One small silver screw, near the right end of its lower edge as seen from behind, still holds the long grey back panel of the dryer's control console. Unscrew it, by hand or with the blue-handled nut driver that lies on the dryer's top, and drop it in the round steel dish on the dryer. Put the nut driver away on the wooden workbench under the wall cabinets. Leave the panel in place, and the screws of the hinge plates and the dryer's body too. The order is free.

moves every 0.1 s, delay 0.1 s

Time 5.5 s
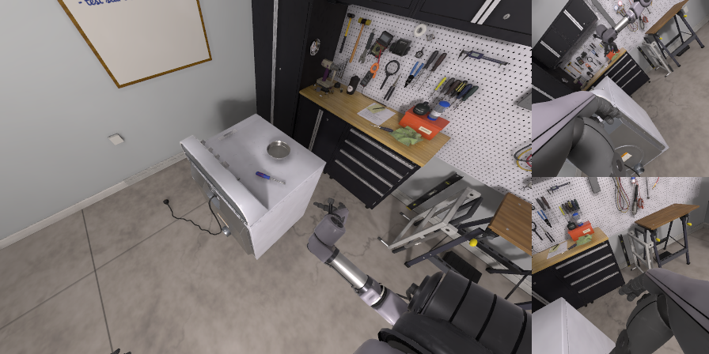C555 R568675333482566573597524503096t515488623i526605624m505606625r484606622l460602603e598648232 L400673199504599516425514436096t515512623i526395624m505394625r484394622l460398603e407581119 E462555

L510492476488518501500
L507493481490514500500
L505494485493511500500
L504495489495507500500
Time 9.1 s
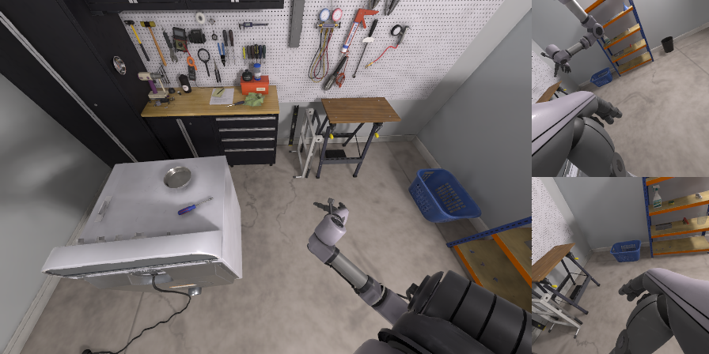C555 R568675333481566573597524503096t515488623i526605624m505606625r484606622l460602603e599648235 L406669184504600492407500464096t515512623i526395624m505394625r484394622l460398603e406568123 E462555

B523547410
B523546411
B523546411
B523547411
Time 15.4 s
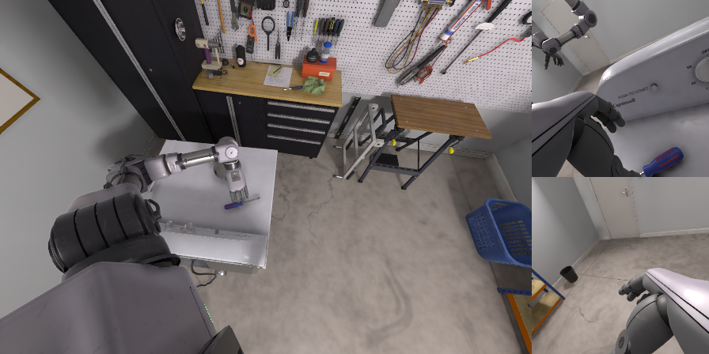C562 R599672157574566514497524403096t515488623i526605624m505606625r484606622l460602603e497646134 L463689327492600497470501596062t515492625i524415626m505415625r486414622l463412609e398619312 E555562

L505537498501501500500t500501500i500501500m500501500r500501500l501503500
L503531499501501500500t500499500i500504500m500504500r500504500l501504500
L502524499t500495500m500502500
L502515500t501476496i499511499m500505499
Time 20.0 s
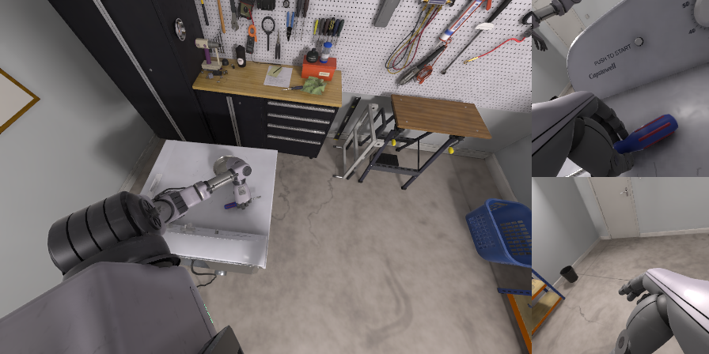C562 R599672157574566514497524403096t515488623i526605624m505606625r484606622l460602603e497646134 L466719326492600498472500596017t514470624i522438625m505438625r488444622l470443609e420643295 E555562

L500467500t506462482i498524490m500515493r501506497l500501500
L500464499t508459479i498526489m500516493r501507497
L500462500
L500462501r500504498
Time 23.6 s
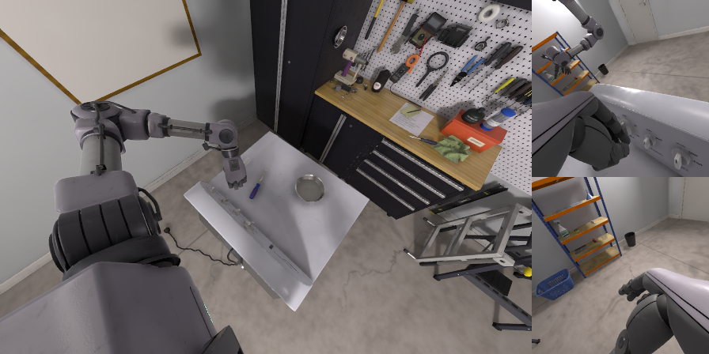C562 R599672158574566514497524403096t515488623i526605624m505606625r484606622l460602603e496646134 L466664326492600498472500596000t515457623i521446625m505449625r489449622l471448610e397584330 E555562

Lt500497500
Lm500501499
Li500502499
hold
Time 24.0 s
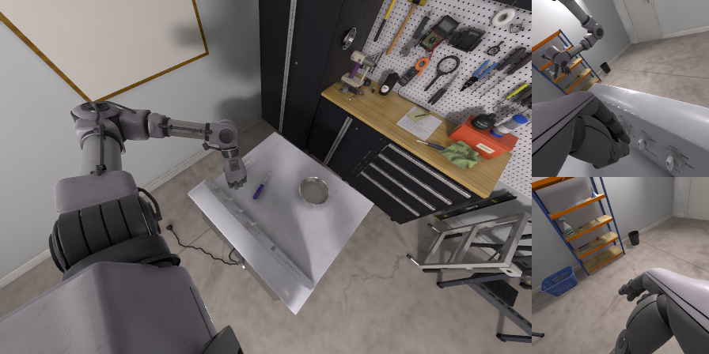C562 R599672157574566514497524403096t515488623i526605624m505606625r484606622l460602603e497646134 L466664326492600498472500596000t515456624i521446625m505449625r489449622l471448610e396584330 E555562

Lt500498499
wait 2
L506503506500496500500t500499500i500501500m500499500r500499500l500499500
L513507513500492500500t499511501i501491501m500489501r499490501l498489501
L521511519500487500500t499526501i502480501m500475501r498479501l495476501
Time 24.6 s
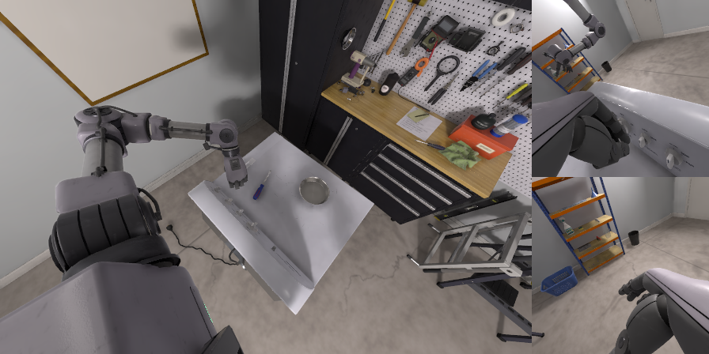C562 R599672158574566514497524403096t515488623i526605624m505606625r484606622l460602603e497646134 L467665328492600497468500595000t515456624i521445625m505448625r489448622l471447610e395587329 E555562

L524512522500485500500t500531500i502478500m500473500r498476500l494474500
L528514526500483500500i502480499r498478499
L531516528501481500500i501489499m500491499r499489499l498491499
L531517528501480500500t501504500r499494499l499496499
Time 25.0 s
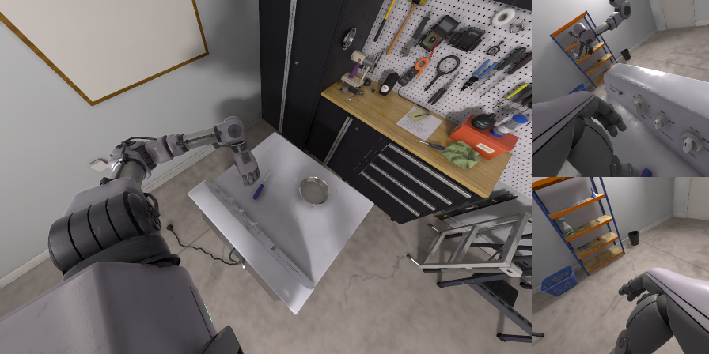C562 R599672157574566514497524403096t515488623i526605624m505606625r484606622l460602603e497646134 L478670338493600495448501585052t514487624i523420626m505420625r486420622l465419610e402611322 E555562

L529519528501480500500r500498500
L524527524501481500500
L519535518501482500500
L512543512501484500500
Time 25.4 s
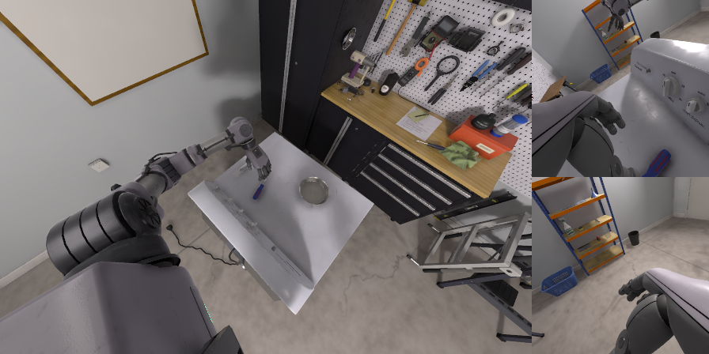C562 R599672158574566514497524403096t515488623i526605624m505606625r484606622l460602603e497646134 L489680348494600493426500567057t515490624i524417625m505417625r486417622l464417609e415626317 E555562

L507544508501487500500
L504544505501488500500
L503540504501489500500
L501532504501491500500
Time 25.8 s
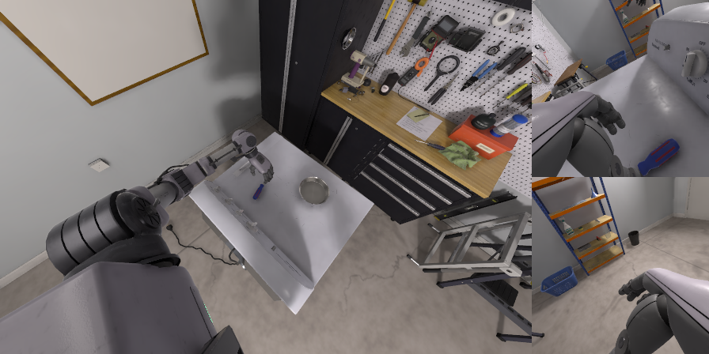C562 R599672157574566514497524403096t515488623i526605624m505606625r484606622l460602603e497646134 L492698351495600492415500552057t515490624i524417625m505417625r486417622l464416609e424634311 E555562

L501524503501493500500
L501513501501496500500
L500505500
hold
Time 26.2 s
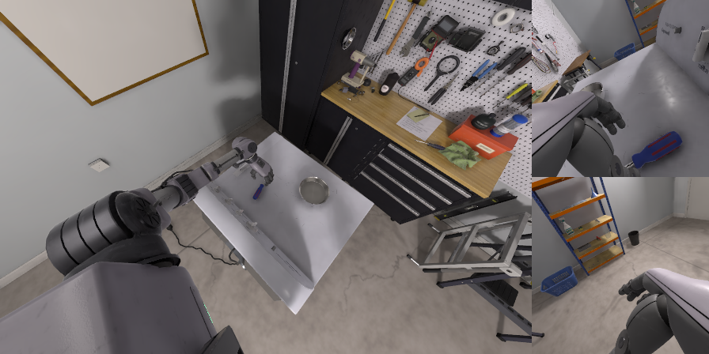C562 R599672157574566514497524403096t515488623i526605624m505606625r484606622l460602603e497646134 L493706352496600492410500544057t515490624i524417625m505417625r486417622l464416609e428637308 E555562

hold
L500505500t500497500i500502500m500502500r500502500l500502500
L500511500t500494500i500505500m500505500r500505500l501505500
L501516500500501500500l501505500
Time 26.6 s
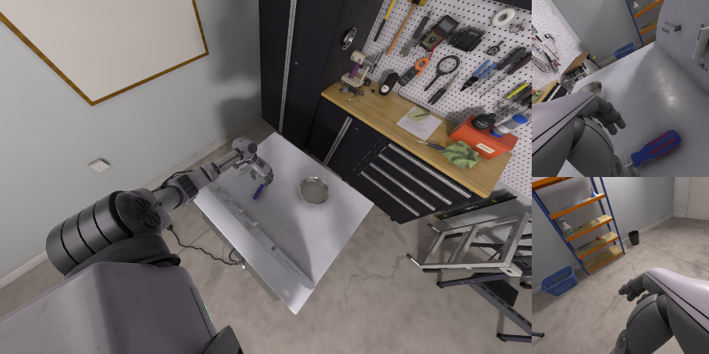C562 R599672157574566514497524403096t515488623i526605624m505606625r484606622l460602603e497646134 L493708352496600492410500545054t515488624i524418625m505418625r486418622l465418609e428638308 E555562

L501518500t500499500i500501500m500500501r500504500l501504500
L501518500500501500500t500490499i500505500m500502500
L500517499t500499500i500501500
L500515500501501500500t500496500i500503500m500503499
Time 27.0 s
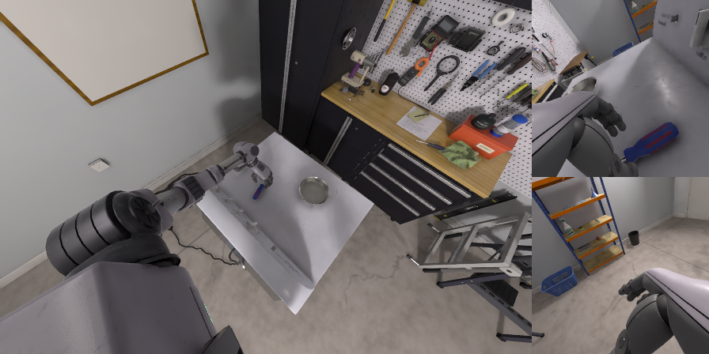C562 R599672157574566514497524403096t515488623i526605624m505606625r484606622l460602603e497646134 L493715352496600492411500546043t515480624i523423625m505422626r487423622l466423609e433639307 E555562

L501514499t500503500i500499500m500501500
L501511499500501500500t500502500i500500501
L501509500i500499500
L500508500
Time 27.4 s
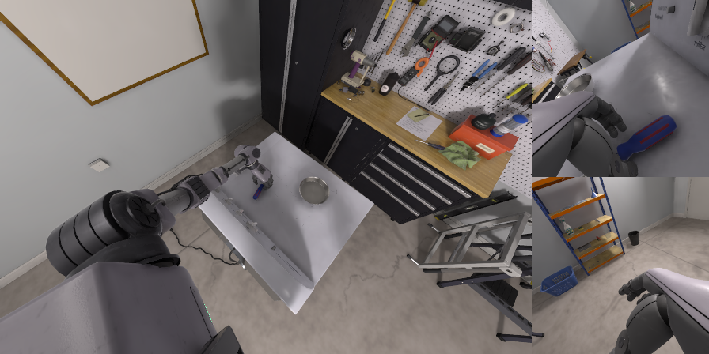C562 R599672157574566514497524403096t515488623i526605624m505606625r484606622l460602603e497646134 L493720351496600492412500547044t515482624i523423626m505423625r487423622l466423609e438640307 E555562

L500508500
L500506500
L500504500i500501500
L500503500500501500500
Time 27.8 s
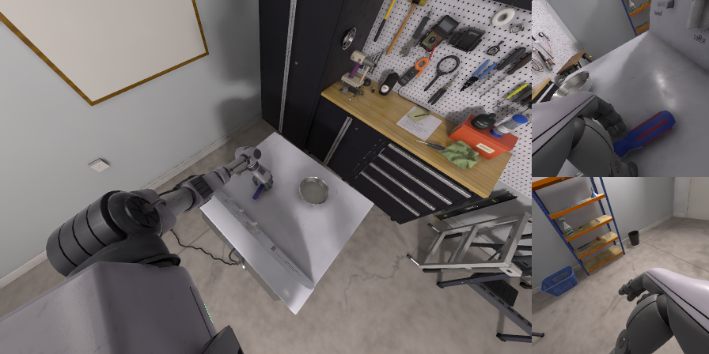C562 R599672157574566514497524403096t515488623i526605624m505606625r484606622l460602603e497646134 L493723351496600492412500547044t515483624i523423625m505423625r487423622l466423609e441640307 E555562

L500501500
hold
hold
Lt500499500i500502500m500502500r500502500l500502500
Lt500495500i500505500m500505500r500505500l501505500
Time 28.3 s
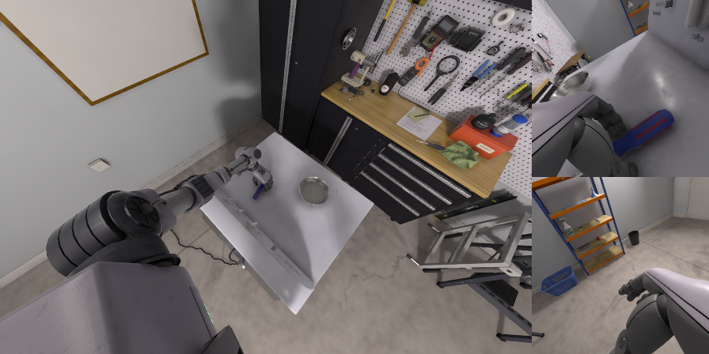C562 R599672157574566514497524403096t515488623i526605624m505606625r484606622l460602603e497646134 L493724351496600492412500548043t515483624i523424625m505424625r487423622l466423609e441640307 E555562

Lr500505500l501505500
Lt500496500i500505500m500505500r500506500l501505500
Lt500497500i500505500m500505500r500506500l501505500
Lt500497500i500505500m500505500r500506500l501505500
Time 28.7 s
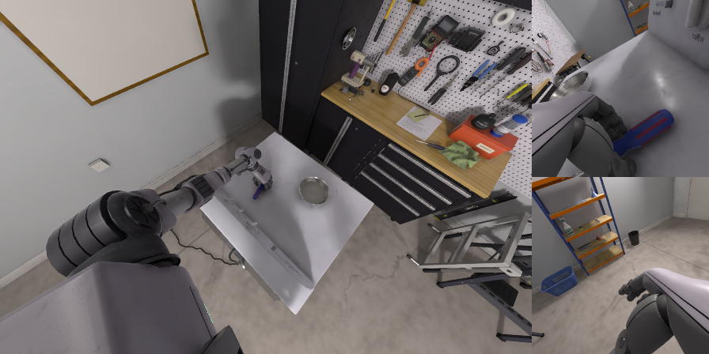C562 R599672157574566514497524403096t515488623i526605624m505606625r484606622l460602603e497646134 L493724351496600492412500548034t515478624i523429625m505429625r487428622l467428609e441640307 E555562

Lt500496500i500505500m500505500r500506500l501505500
Lt500496500i500505500m500505500r501506500l501505500
Lt500496500i500505500m500505500r501506500l501505500
Lt500496500i500505500m500505500r501506500l501505500
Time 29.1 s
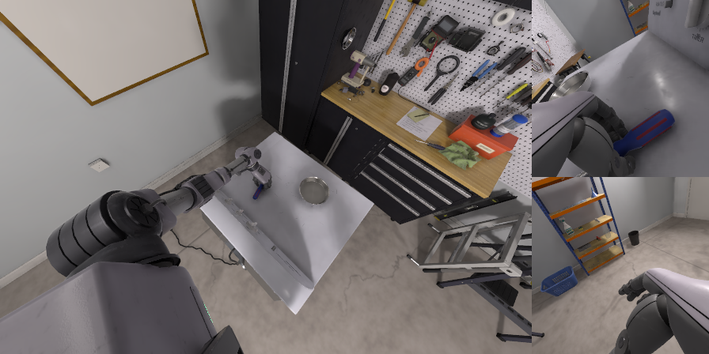C562 R599672157574566514497524403096t515488623i526605624m505606625r484606622l460602603e497646134 L493724351496600492412500548023t515474624i522436625m505435625r488436622l468435609e441640307 E555562

Lt500501500i500501500m500505500r501506500l501505500
Lt500501500m500502500r501506500l501505500
Lt502482495i499509497m500503498r500502500
Lt504464486i499518493m500506496
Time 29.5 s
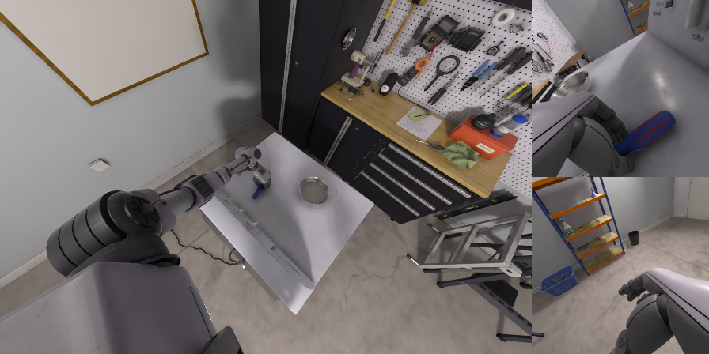C562 R599672157574566514497524403096t515488623i526605624m505606625r484606622l460602603e497646134 L493724351496600492412500548021t515475625i522438626m505440625r488444622l469441609e441640307 E555562

Lt506455477i498524489m500511494
Lt506459479i498525489m500513494
Li498526488m500514494r501507497l500501500
hold
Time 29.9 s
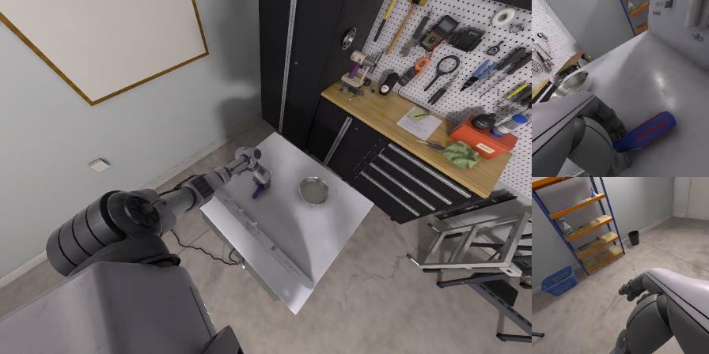C562 R599672157574566514497524403096t515488623i526605624m505606625r484606622l460602603e497646134 L493724351496600492412500548016t514469623i522438625m505438625r488443622l470443609e441640307 E555562

Lt507460479
hold
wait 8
L500497500
L500494500
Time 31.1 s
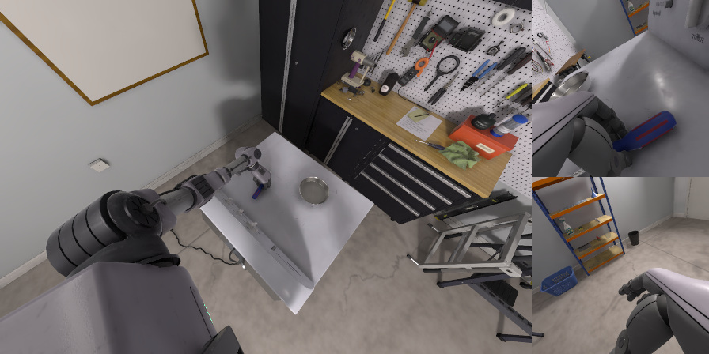C562 R599672157574566514497524403096t515488623i526605624m505606625r484606622l460602603e497646134 L493724351496600492412500548016t514469623i522438625m505438625r489445622l470444609e441640307 E555562

L500492500
L500490500
L500489500t508460479i498527488m500515493r500504498
L500489500
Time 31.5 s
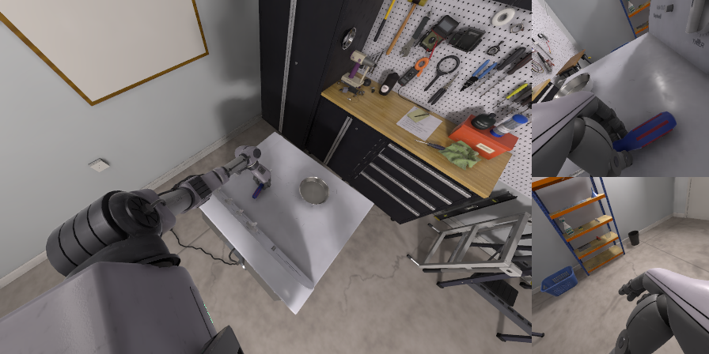C562 R599672157574566514497524403096t515488623i526605624m505606625r484606622l460602603e497646134 L493721351496600492412500548016t514469623i522438625m505438625r489445622l470444609e439640307 E555562

L500491500
L499493500
hold
hold
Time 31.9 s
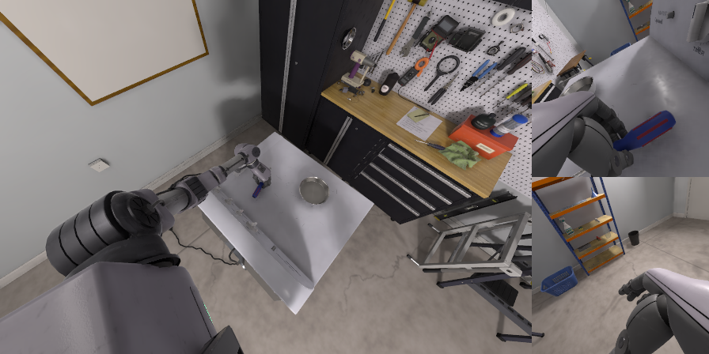C562 R599672157574566514497524403096t515488623i526605624m505606625r484606622l460602603e497646134 L493717351496600492412500548016t515469624i522438626m505439625r489446621l470444609e435640307 E555562

hold
R507498507503497501500 L505495500500500499500
R514496516506495503500 L510490500500500498500
R522493523509492504500 L514487501501500497500
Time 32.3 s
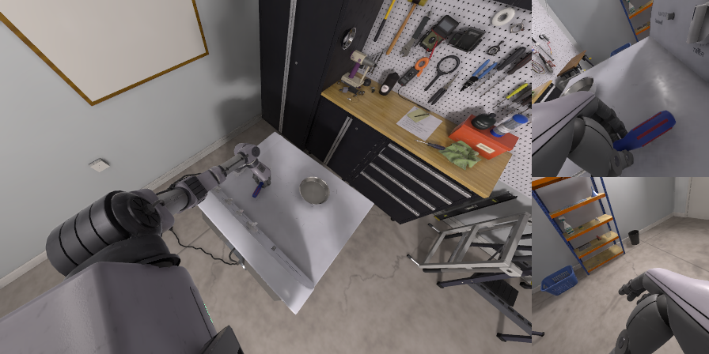C562 R600672158573566516498526403096t515488623i526605624m505606625r484606622l460602603e498646134 L494716351496600492412501548016t515469624i522438626m505439625r489446621l470444609e435639307 E555562

R525493528511490505500 L515486501501500496500
R525494532512489507500 L517483499500500495500
R521497535512488509500 L520480499500501495500
R517499535511487510500 L522478501501501495500
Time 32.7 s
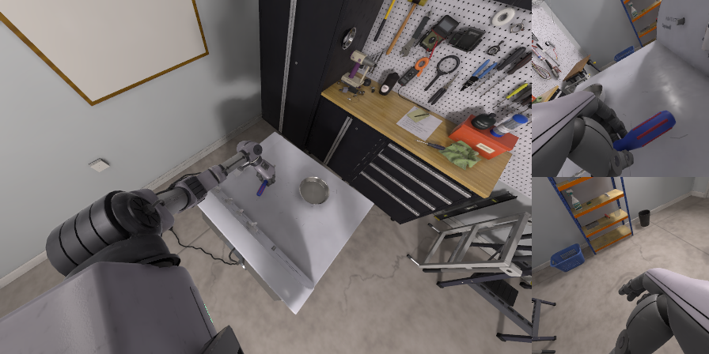C562 R609670170565567535508540409096t515488623i526605624m505606625r484606622l460602603e510647136 L500710351502600493412505548016t515469624i522438626m505439625r489446621l470444609e435639307 E555562

R514501534511486510500 L524477499501500494500
R511502533511486510500 L525477498500500493500
R508502533511486510500 L524477496499501493500
R505502533510487510500 L524477495499501493500
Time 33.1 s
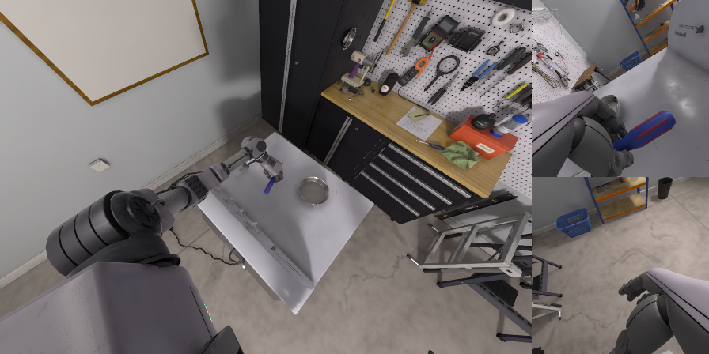C562 R615670186546568557518556419096t515488623i526605624m505606625r484606622l460602603e521647138 L510700351510599494413512548016t515469624i522438626m505439625r489446621l470444609e436639307 E555562

R502503532510487511500 L523477493499501493500
R499504531510487511500 L523477492499501493500
R497504530510486511500 L524477491498502493500
R495503529510487511500 L523478490498502493500
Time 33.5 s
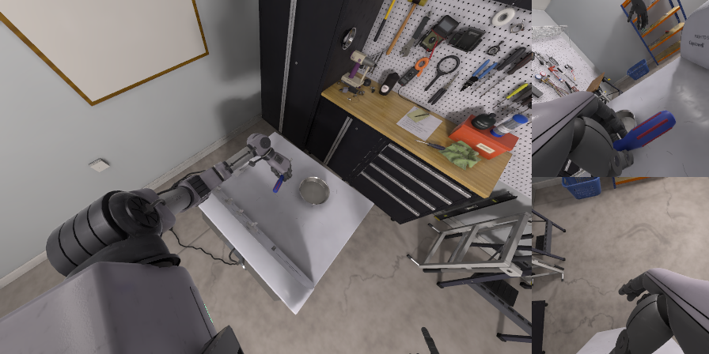C562 R615671201523564574522570432096t515488623i526605624m505606625r484606622l460602603e530647142 L521690348520598493416521550016t515469624i522438626m505439625r489446621l470444609e439639308 E555562

R493503530511487511500 L523478489497502493500
R492502529511488511500 L522478488497502493500
R490502528511488511500 L522477488497502493500
R489501527512488511500 L521478487497502493500
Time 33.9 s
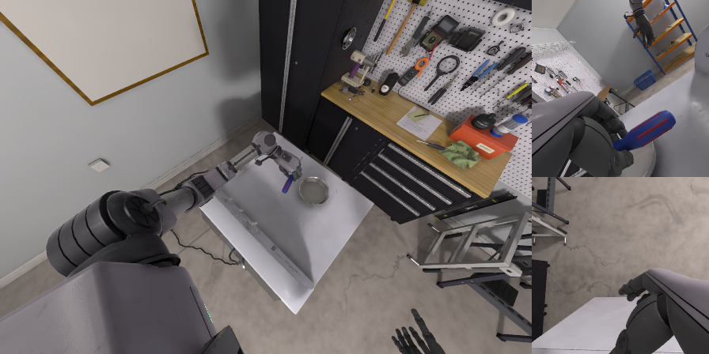C562 R612672214499553585521583448096t515488623i526605624m505606625r484606622l460602603e536646146 L531681344529595489420531551016t515469624i522438626m505439625r489446621l470444609e442639307 E555562

R488501527512489511500 L521478486496502493500
R487500526512490511500 L521479485496502493500
R486499526513490512500 L521478485496502493500
R485497524513490512500 L520479484495503492500
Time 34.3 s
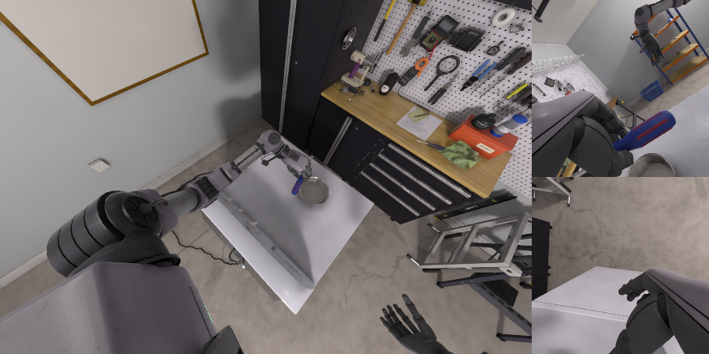C562 R606672226478536591514593467096t515488623i526605624m505606625r484606622l460602603e541645150 L540671338538591483425541552016t515469624i522438626m505439625r489446621l470444609e446640306 E555562

R485496524513490511500 L520479484495503492500
R485494523514491511500 L519480484495503493500
R485494522514492511500 L520479483494503493500
R485492522514492511500 L520480482494503492500
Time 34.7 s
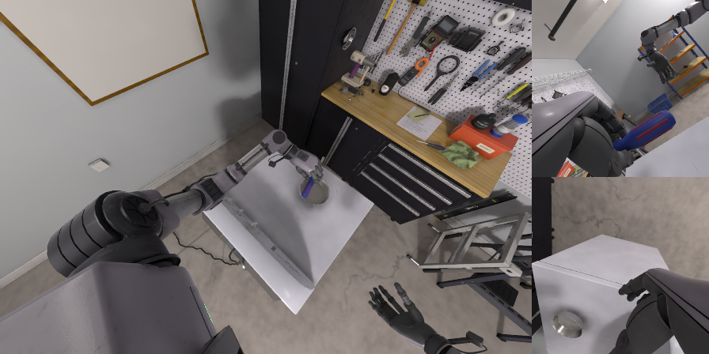C562 R598669236461512591501599487096t515488623i526605624m505606625r484606622l460602603e544645155 L549662330547585476432552551016t515469624i522438626m505439625r489446621l470444609e451641305 E555562

R485491522515493511500 L520480481494503492500t506460480i498528487
R486490520515494511500 L519481481493504493500
R486489519515494511500 L519481481493504492500
R487488518515494511500 L519481482493504492500
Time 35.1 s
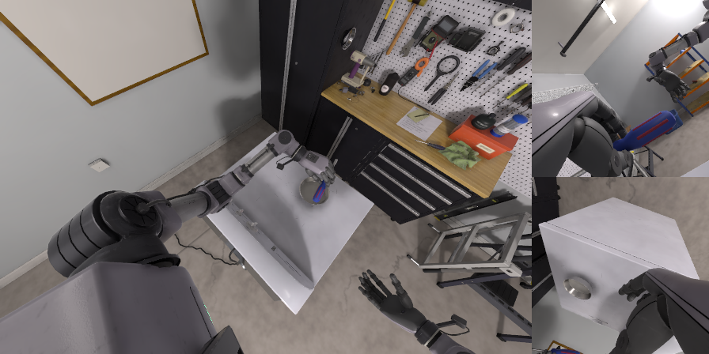C562 R592664245452486586485599508096t515488623i526605624m505606625r484606622l460602603e545645160 L558654322554577466441564549016t515469624i522438626m505439625r489446621l470444609e457641303 E555562

R488487518515495511500 L519481480493504492500
R490486517516496511500 L519481480492504493500
R491485516516497511500 L518482480492504493500
R491485514516497511500 L518482480492504493500
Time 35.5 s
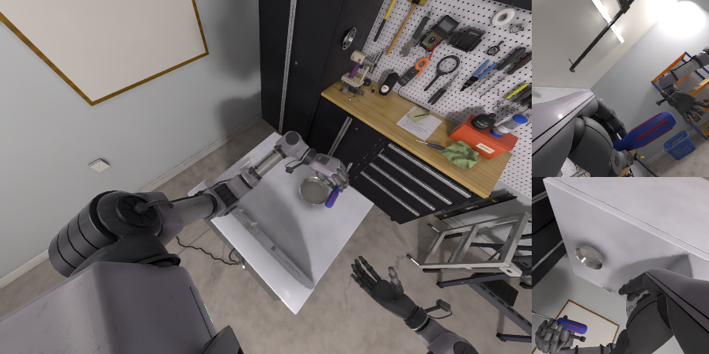C562 R587658252450459576468591528096t515488623i526605624m505606625r484606622l460602603e546645166 L566645314560566455451575545016t515469624i522438626m505439625r489446621l470444609e464641300 E555562

R492485514516498511500 L518482479492504492500
R494485512516499511500 L519482479491504492500
R495484512516499511500 L519481479491504492500
R496484510516500511500 L517482479491504493500
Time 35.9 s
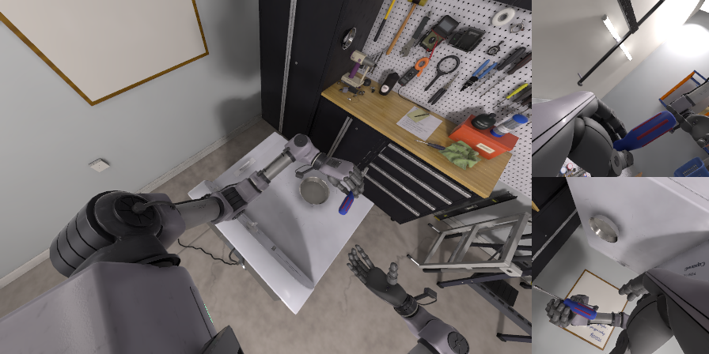C562 R584650257457435563453575546096t515488623i526605624m505606625r484606622l460602603e547644172 L574637304564553444463585538016t515469624i522438626m505439625r489446621l470444609e472640296 E555562

R498484510516500511500 L517481479492504493500
R499485509516501511500 L517481479491504493500
R501485508515502512500 L517481478491504493500
R502485507515503512500 L516481478491505493500
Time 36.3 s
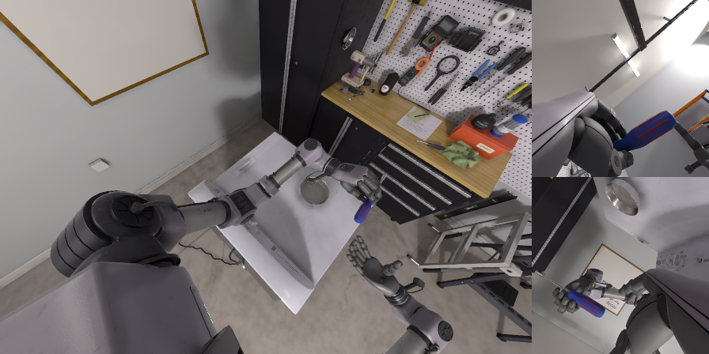C562 R583643261469416545443554561096t515488623i526605624m505606625r484606622l460602603e547644178 L581629295565539434474592529016t515469624i522438626m505439625r489446621l470444609e479639292 E555562

R503486506515503512500 L515481478491504493500
R504488506515504512500 L514480480492504494500
R505490504514505512500 L512483481492504495500
R506490503514505512500 L511485484493503495500
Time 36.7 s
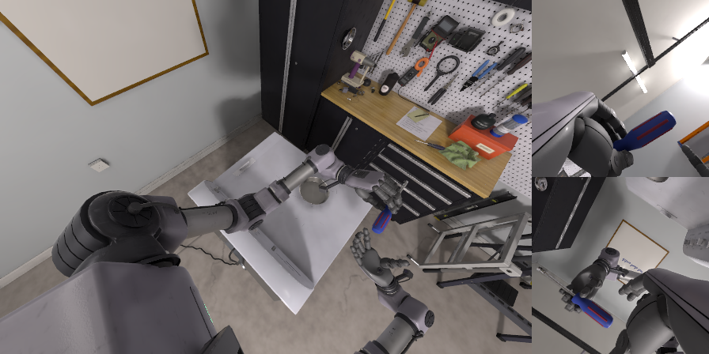C562 R585636263487404526438528573096t515488623i526605624m505606625r484606622l460602603e546643183 L588620286563524426485597518016t515469624i522438626m505439625r489446621l470444609e487637288 E555562

R506491503512505511500 L509486486494503496500
R505493503510504509500 L507488488495502496500
R504495502508503507500 L506490490496502497500
L503494494
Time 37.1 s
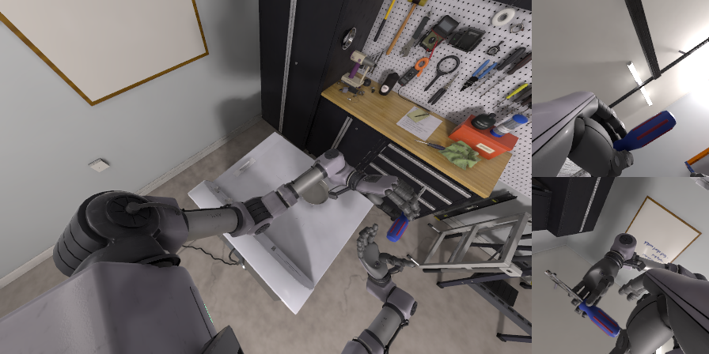C562 R588632263504400509441505581096t515488623i526605624m505606625r484606622l460602603e545643188 L592614279561513422492599510016t515469624i522438626m505439625r489446621l470444609e492635284 E555562

R501499500
hold
Lt507460480i498528486r500503499
hold
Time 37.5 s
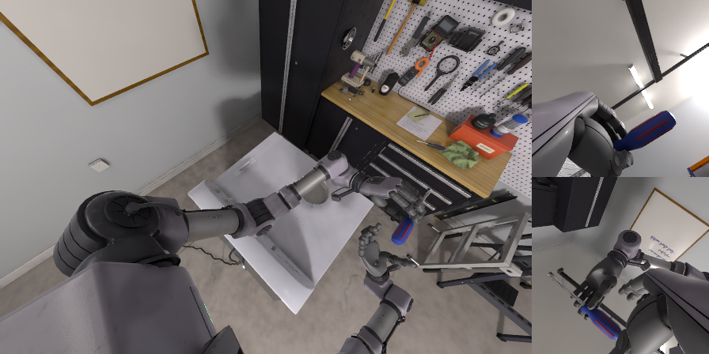C562 R589632263507400505442500582096t515488623i526605624m505606625r484606622l460602603e545642189 L592612278561511421493599508016t515469624i522438626m505439625r489446621l470444609e493634283 E555562

B496499500
B489499500
Lr500502500 B480498501
B472497501
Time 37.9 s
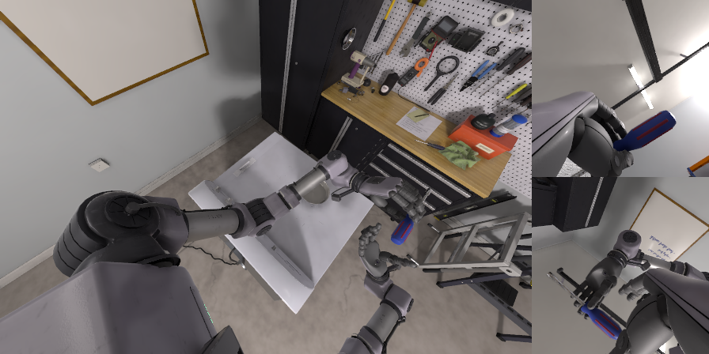C562 R589631263507400505442500581096t515488623i526605624m505606625r484606622l460602603e545642189 L593612278561511421493599508016t515469624i522438625m505439625r489446621l470444609e493634283 E555562

Lr500501500 B464496502
Lr500498500 B457495502
B450494502
Lr500501499 B444494502
